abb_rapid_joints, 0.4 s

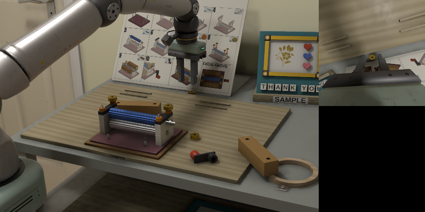R joints 17 64 11 44 -10 73 1, 733 -154 61, 0 1 -100, 17 99 1, 36. Torso joints 470. Camera -659 -831 611, 81 45 -38, 47 -88 -5
MoveAbsJ [16.7,63.6,11.1,44.4,-10.0,72.8,1.0], vmax, fine, tool0;
g_MoveTo 35.6;
Set_torso [469.9];

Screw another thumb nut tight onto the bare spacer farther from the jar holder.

MoveAbsJ [15.9,70.1,12.2,33.6,-11.7,76.7,-9.0], vmax, fine, tool0;
